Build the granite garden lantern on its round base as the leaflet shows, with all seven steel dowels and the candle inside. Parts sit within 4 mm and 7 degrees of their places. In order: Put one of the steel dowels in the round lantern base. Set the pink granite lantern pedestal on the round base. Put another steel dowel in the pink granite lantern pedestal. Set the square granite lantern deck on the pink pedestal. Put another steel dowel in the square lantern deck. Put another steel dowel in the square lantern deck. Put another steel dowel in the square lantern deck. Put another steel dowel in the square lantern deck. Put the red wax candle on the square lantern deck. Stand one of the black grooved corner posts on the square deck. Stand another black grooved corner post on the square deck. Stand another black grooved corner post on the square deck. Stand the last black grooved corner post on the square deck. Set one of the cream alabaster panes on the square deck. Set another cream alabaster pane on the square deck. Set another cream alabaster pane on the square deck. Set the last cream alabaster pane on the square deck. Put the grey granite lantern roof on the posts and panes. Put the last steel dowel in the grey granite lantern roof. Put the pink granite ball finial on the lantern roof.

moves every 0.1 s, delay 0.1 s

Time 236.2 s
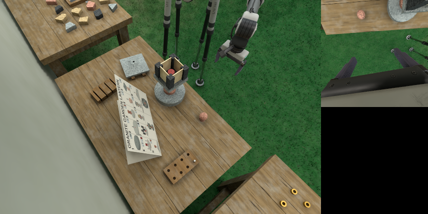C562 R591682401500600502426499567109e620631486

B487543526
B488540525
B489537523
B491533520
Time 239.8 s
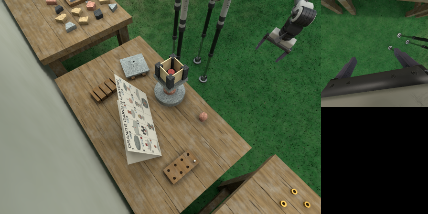C562 R634683423486599508427485567109e666634505

R440501503502518507500e492506477
R440501507502518506500e492506479
R440502510502519506500e491507478
R440502513502519506500e490507477
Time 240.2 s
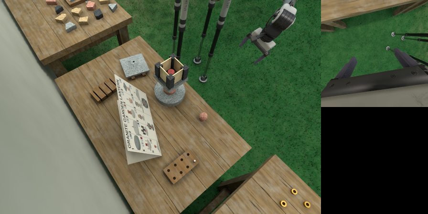C562 R610683425481597515448477582109e662636496

R442503515502519506500e489507477
R443504519501519505500e489507478
R444504522501520505500e488507478
R446504524501521505500e486507477
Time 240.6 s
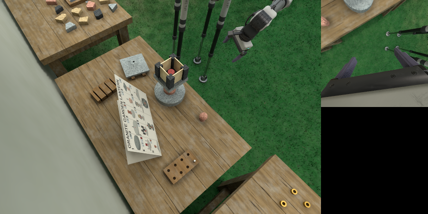C562 R586685432479595522474473593109e658639487

R448506526501521505500e485508477
R450508528500520504500e484508477
R451510530500520504500e483508477
R453513531499520504500e482509477
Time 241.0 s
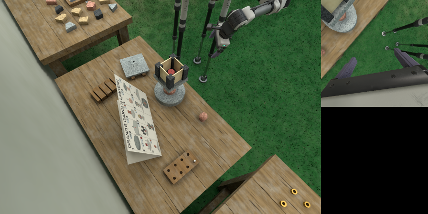C562 R566688443481594528503472596109e651642478

R455515532498520504500e481511477
R456518532496520505500e480511478
R457522531494520505500e479512478
R457526529492518506500e478513479
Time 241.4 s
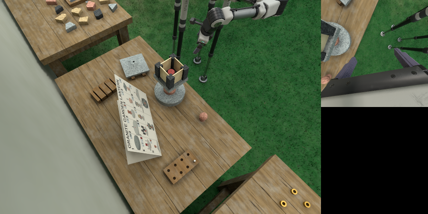C562 R548695456484595528531477592109e643646469

R457529526490517507500e478513480
R458532521488514508500e479514482
R459533516486512510500e478516484
R460533510485509511500e481516486
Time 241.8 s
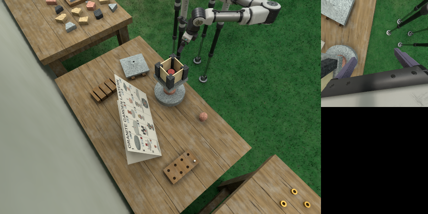C562 R531707465479596517551496586109e634651461

R462531504485508512500e485515489
R464528499484505513500
R466526495484504514500
R468520493484503514500
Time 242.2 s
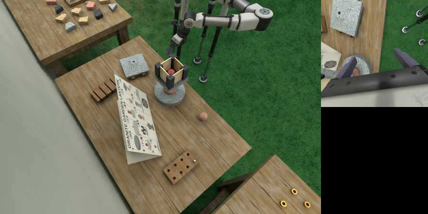C562 R516719466464593499557523579109e628658457

R470518491484503514500
R473515491484502515500
R475513490484502515500
R477510491484502514500
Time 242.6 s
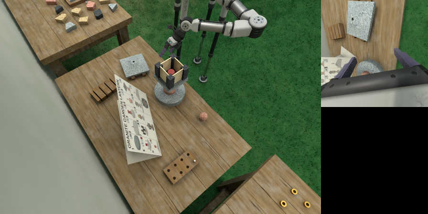C562 R505726463446582483554550568109e626668456

R479507492484503514500
R481505494484503514500
R484504496484504514500
R485503499484505513500
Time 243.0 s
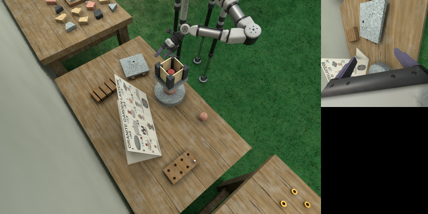C562 R497728461431565470545572552109e626683458

R487502502484506512500
R489501506483507512500
R491501509483507511500
R493501512484508510500
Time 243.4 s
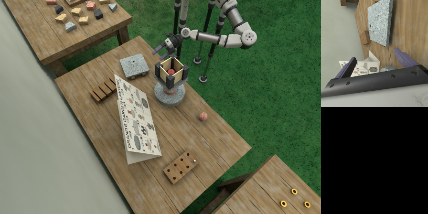C562 R492729463418545464536588530109e629697465

R494501513486508509500
R496501511490506507500
R498501508493504504500
R499500504496502502500
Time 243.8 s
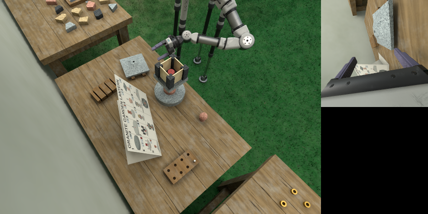C562 R490729468411532466529595513109e632705471

R499500502498501501500
hold
R500501501499501501500
hold
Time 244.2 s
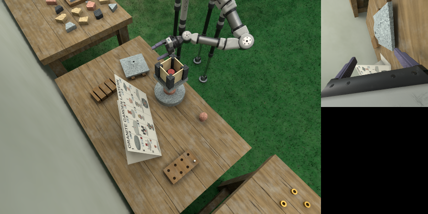C562 R490729469411530466528596511109e632706472

hold
hold
R493506502
R486512504501499499500
R479518506
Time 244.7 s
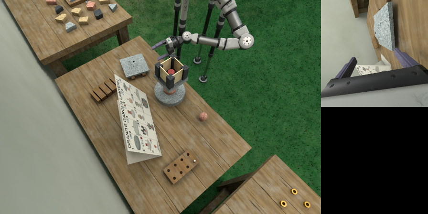C562 R489731469410529466527596510109e629709473

R477520506501499498500
R476522506
R476521506
R476519505
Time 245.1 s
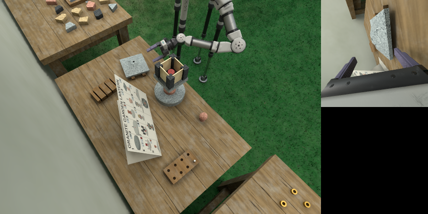C562 R479739472411531466529595512109e619717472

R477515503499499501500
R479510498498499504500
R481504495497500506500
R484500493497500507500
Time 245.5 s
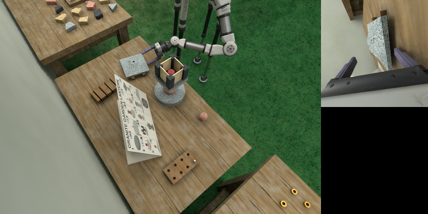C562 R470744472411528465526596510109e611725476

R487500495498500506500
R492500497499500504500
R495500498499500502500
hold
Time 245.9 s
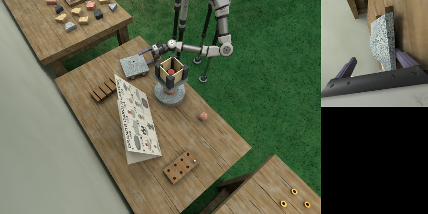C562 R466744471409521464519598508109e609729480

R498500499500500501500
hold
hold
hold
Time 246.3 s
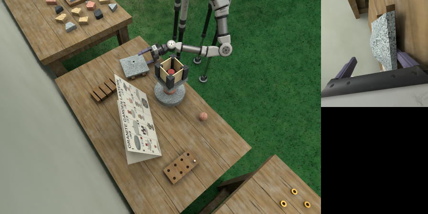C562 R465744470409520464518598507109e609730480

R500500500500500500460
R500500500500500500460
R500500500500500500460
hold
R500498500500500501460
R500497499500500501460
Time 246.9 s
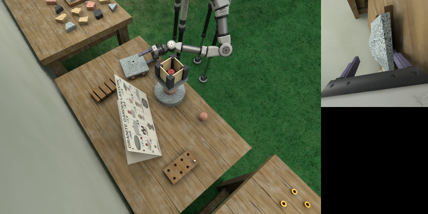C562 R465745470409520464519598507076e609730480

R499498499500500501460
R499498499500500500460
R500498501500500500460
hold
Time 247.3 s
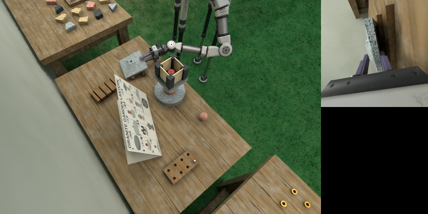C562 R465744470409520464518598507022e609730480

R501499501
hold
R500495500500500501500
R498489500
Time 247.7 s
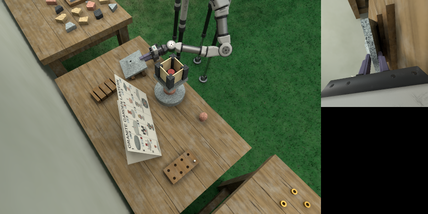C562 R465744470409519464518598507021e609730481

R496485499499500502500
R496485499
R498488500
R499491501500501501500
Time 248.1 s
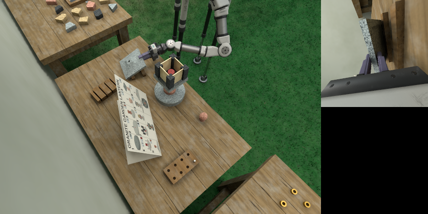C562 R463739469408518464516598506019e607729479

R500493501
R500493501
hold
R501495501499500502500
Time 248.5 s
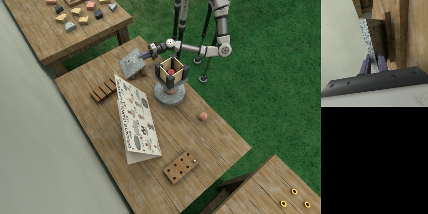C562 R462738469408518464517598506019e606728477

hold
hold
R497491499501500498500
R493486497503500493500
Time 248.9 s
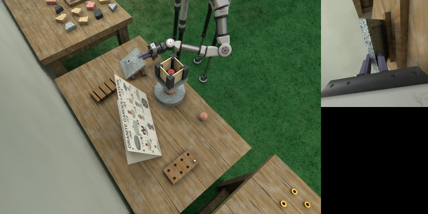C562 R462738469409519464518598507019e606727476

R490482496505500489500
R488482495506500487500
R487479496506500487500
R486480495506500487500
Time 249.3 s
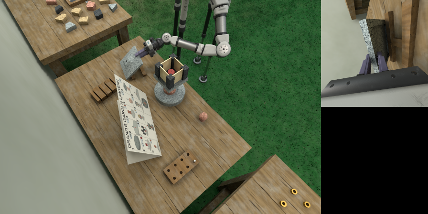C562 R457732467414539467537592514019e595710460

R485481495506500487500
R485483494505500486500
R484485495505499486500
R484486494505500486500e466460490
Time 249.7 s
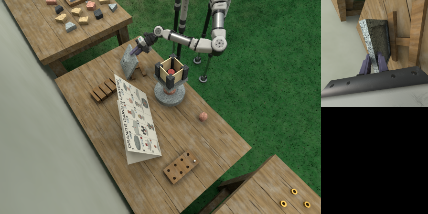C562 R451727464425559471555581522020e581693452

R483487494505500486500e466461493
R483488493505501486500e467463496
R482489493505501486500e465470500
R482490493505500486500e463474504
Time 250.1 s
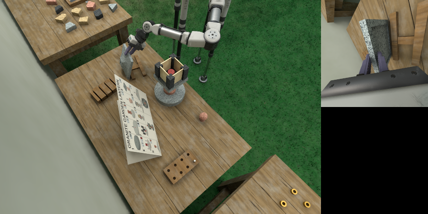C562 R443724462440576477571565528020e567679450

R481490493505500486500e462477507
R481491493505500486500e462481510
R481491492505500486500e461483513
R483489493505500487500e461484515
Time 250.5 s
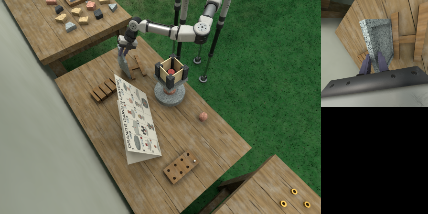C562 R436723459458589484583545533020e550671454

R487479495503500491500e471482512
R493470497502500495500
R498466498
R503466497
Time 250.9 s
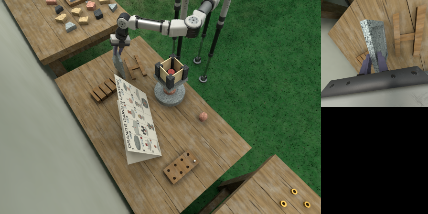C562 R431715457467593487587536534018e542665458

R509463494499499500500
R514457489499498501500e512477494
R522457482499497502500e519478490
R528460476499497502500e526481488
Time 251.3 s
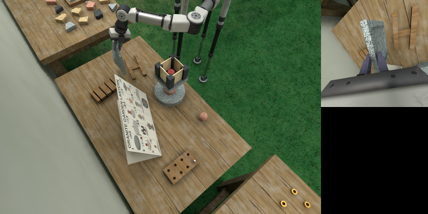C562 R436702453468594486586535536019e546658456

R531462473499497501500e529482488
R531464473500497501500e528484490
R530463473500496501500e527485492
R531463473500496501500e525486493
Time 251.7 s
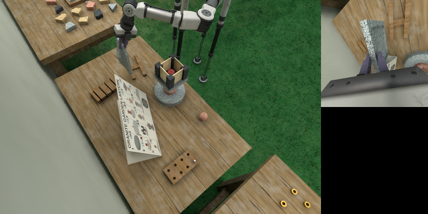C562 R448689442468594485585535540019e556652452

R531462474499496501500e525483495
R531462474499496501500e525483496
R531463474499496501500e523485497
R531462473499497501500e522483498
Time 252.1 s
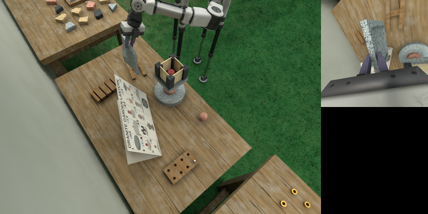C562 R460676431469594483582535545019e565647450

R531463474499497501500e523484499
R530463474499496502500e520485499
R530463473499496502500e518485500
R531464474500496501500e518485502
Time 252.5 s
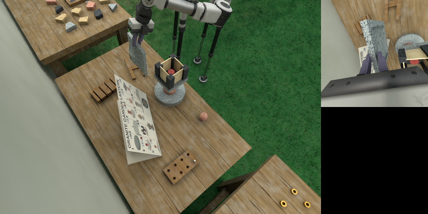C562 R472663420470594482580535548019e573641450

R531463474500496501500e515484503
R531462474499496501500e513483503
R530462474499497501500e511484504
R531464474499497501500e510484504
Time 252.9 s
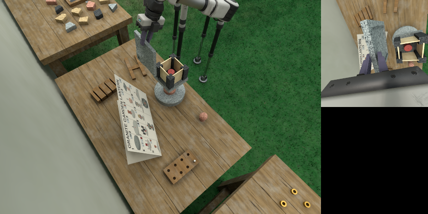C562 R484651409471594481578535553019e578635451

R530471474499496502500e511487504
R528479476499496501500e511492503
R519493484e510498501
R508503494e509503499
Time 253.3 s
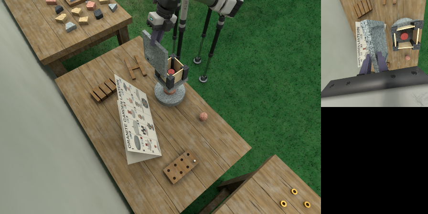C562 R495644399472594479575535556019e581632452

R502506500e507506498
R501502501e504504499
Re503499501
R501496502
